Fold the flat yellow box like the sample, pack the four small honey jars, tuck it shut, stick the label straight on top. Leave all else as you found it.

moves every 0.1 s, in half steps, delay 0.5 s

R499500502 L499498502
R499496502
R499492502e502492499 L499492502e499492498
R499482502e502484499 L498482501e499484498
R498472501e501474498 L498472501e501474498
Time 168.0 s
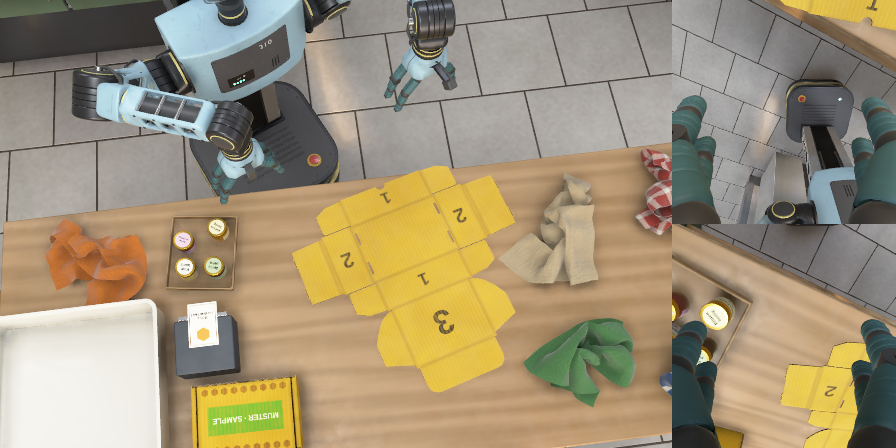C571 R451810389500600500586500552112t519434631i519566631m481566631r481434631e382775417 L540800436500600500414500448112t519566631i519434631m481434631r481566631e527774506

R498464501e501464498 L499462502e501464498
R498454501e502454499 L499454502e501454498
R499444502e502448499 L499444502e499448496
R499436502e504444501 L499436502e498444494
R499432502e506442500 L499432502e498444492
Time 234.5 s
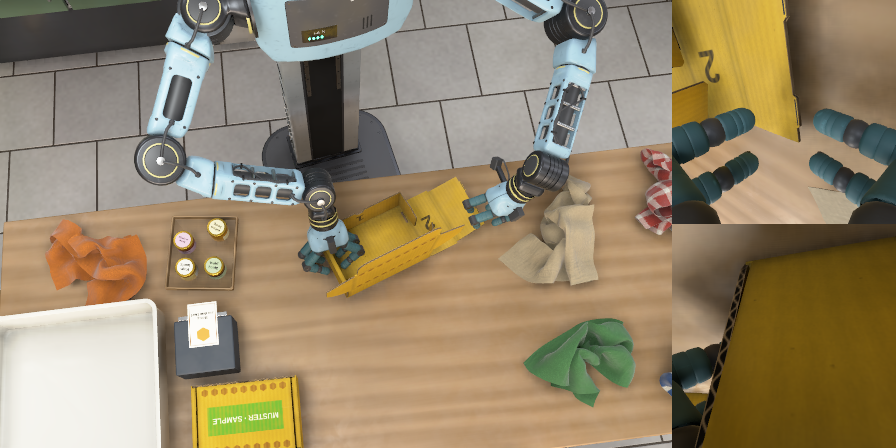C571 R494849351514586451596501529025t519478609i519519607m481521608r481479609e415774383 L574844378458590488586544526036t518526611i519474611m481474611r481527611e613773457

R499510490500468500500
R498520494t500505500i500495500m500495500r500504500
R498520499
Rt500505500i500495500m500495500r500504500
Rt500499500i500496501m500495500r500500501
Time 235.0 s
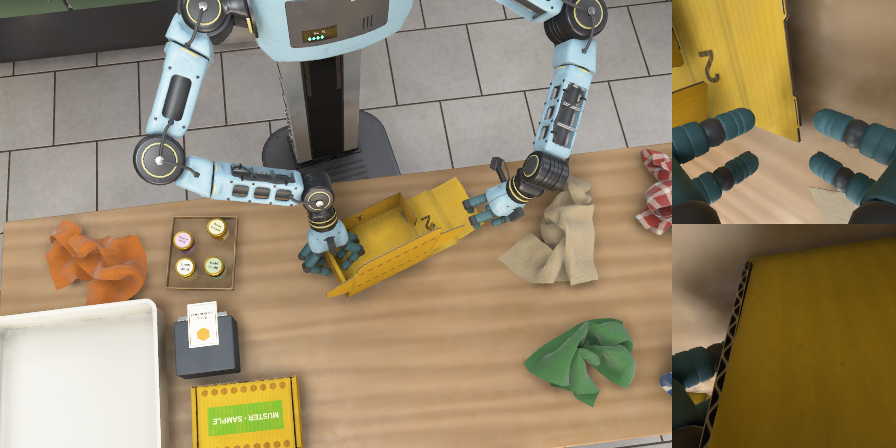C571 R495849350517586452593501537025t519479609i519520609m481521609r481479609e414773384 L574844378458590488586544526036t518526611i519474611m481474611r481527611e613773457

Ri500496501m500495500
Ri500496501m500495500r500499500
Ri500496501m500495500
R496510499i500496501m500495500
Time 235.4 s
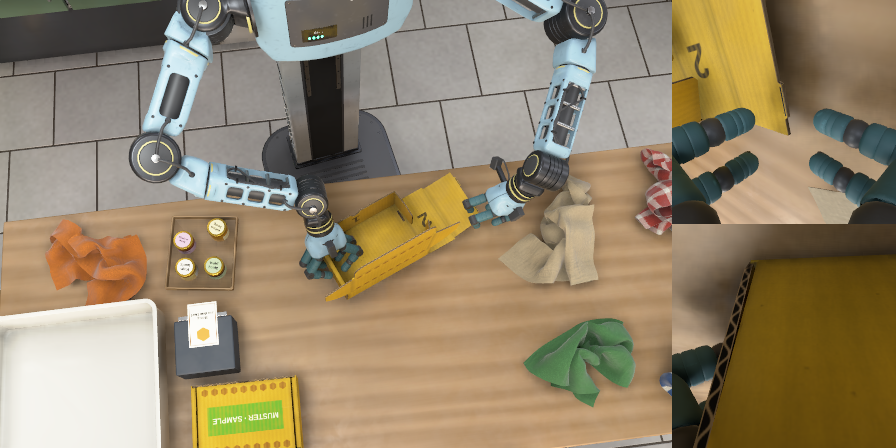C571 R495850350521586454590502544018t519482609i519516608m481516609r481482609e413772384 L574844378458590487586544526036t518526611i519474611m481474611r481527611e613773456

Ri500496501m500495500
Ri500496501m500495500
Ri500496501
Ri500498501m500499500
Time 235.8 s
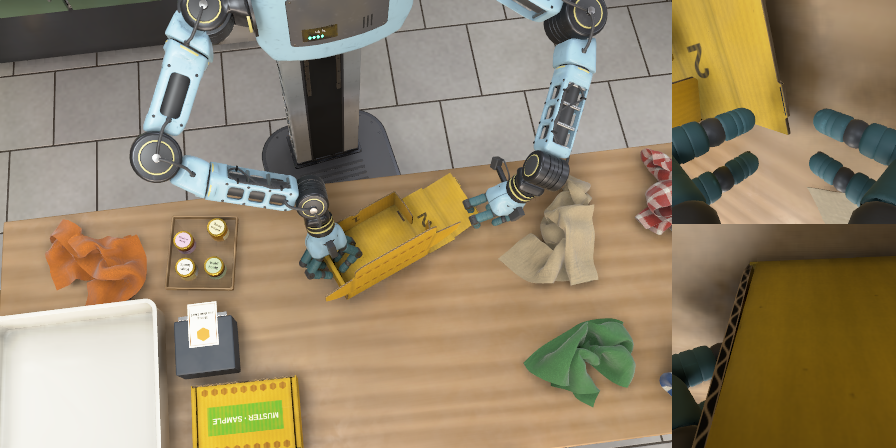C571 R495850350521587455590502544015t519481609i519511608m481511609r481481609e414773384 L574844378458590488586544526036t518526611i519474611m481474611r481527611e613773456

Rt500505497i500497498m500496496r500507496
Rt500509494i500493494m500490491r500513492
Rt500511493i500490491m500487488r500516489
Rr500514490
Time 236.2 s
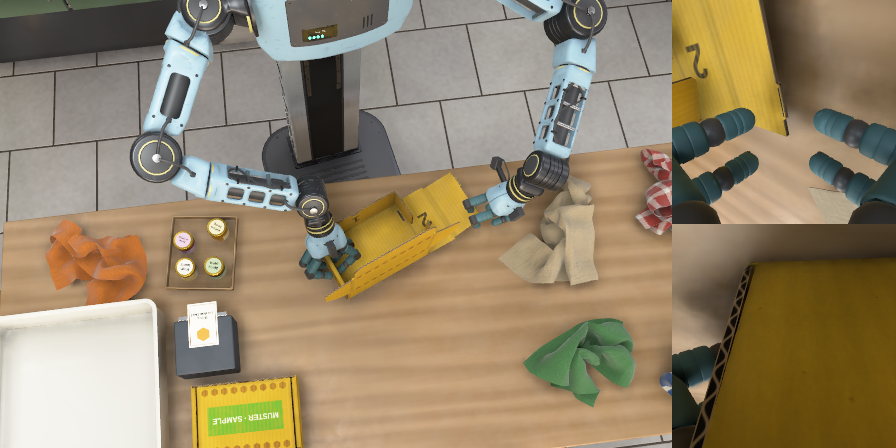C571 R495851350521587455590502544010t519481609i519506608m481506609r481481609e414773384 L574844378458590488586544526036t518526611i519474611m481474611r481527611e613773456

Rt500507495m500488490
Rt500507495
hold
hold
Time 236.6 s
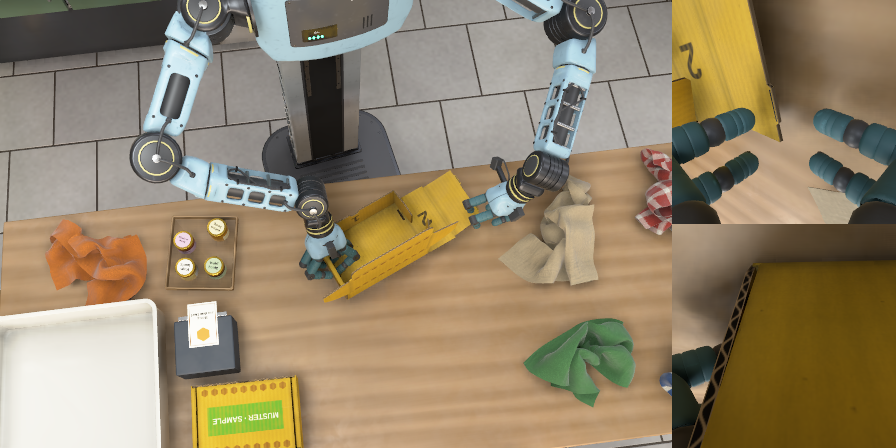C571 R495851350521587455590502545004t519484607i519504606m481504607r481484608e413773384 L574844378458590488586544526036t518526611i519474611m481474611r481527611e613773456

R499502502497502497500
R499500504497506497500
R500498506497512497500
R501498510498516499500
R502500514499520498500
R503500516499522498500
R502500514499524498500
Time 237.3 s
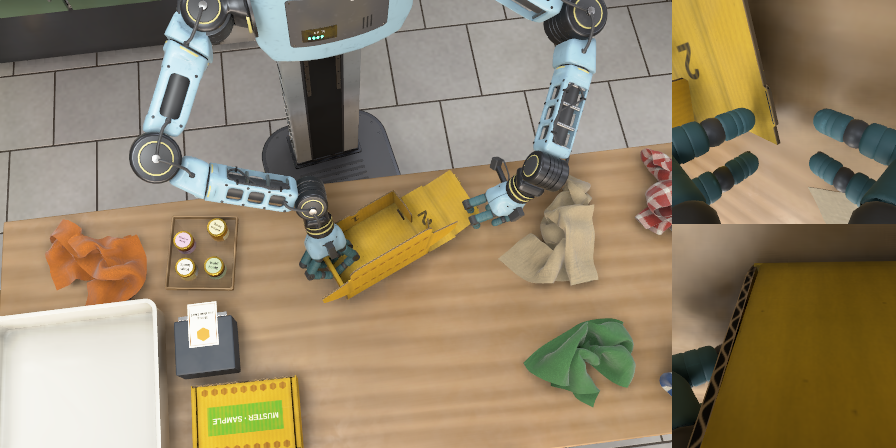C571 R495851350521587454590502544004t519484607i519504606m481504607r481484608e413773384 L574844378458590488586544526036t518526611i519474611m481474611r481527611e613773456

R502500514498522499500
R501500512498518499500
R500500508499514498500t500506497i500494495m500491493r500510493
R500498506t500502499i500498499m500497498r500504498
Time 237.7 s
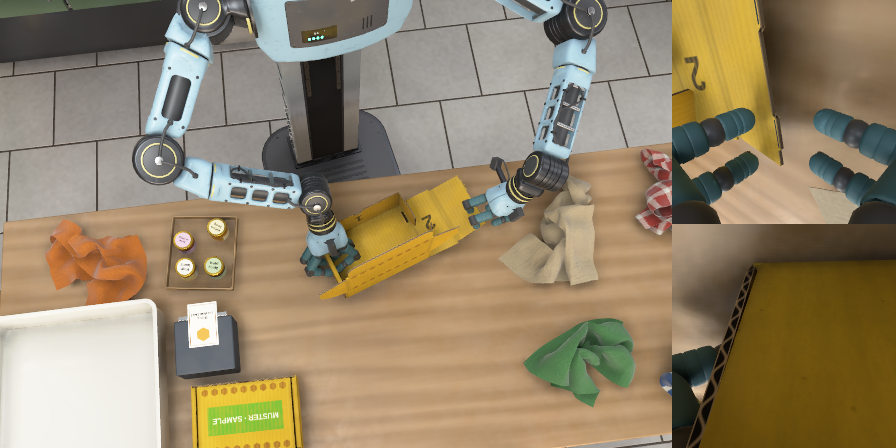C571 R495851351516587453594501535004t519484607i519504606m481504607r481484608e415774384 L574844378458590488586544526036t518526611i519474611m481474611r481527611e613773457

R499494504t500499500i500501500m500501500r500499500
R499490502t500497500i500503500m500503500r500497500
R498484501499498498500t500495499i500505499m500505499r500495499
R497484497500490494500t500494500i500515501m500516500r500493500e483482499
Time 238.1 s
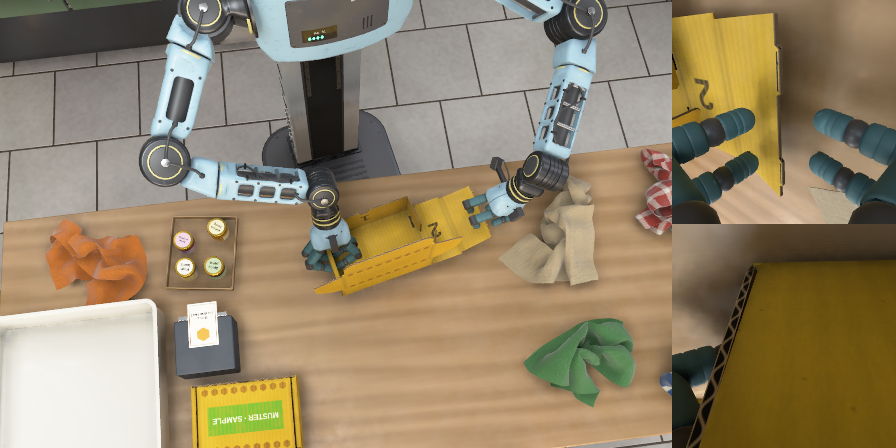C571 R495851353511586451597501525004t519484608i519504606m481504607r481484608e417776384 L574844378458590488586544526036t518526611i519474611m481474611r481527611e613773457

R496486493502482487500t500494500i500514502m500516500r500495500
R493492492503484489500t500499501m500511501r500500501
Rt500503501m500504501
R498498499i500502501
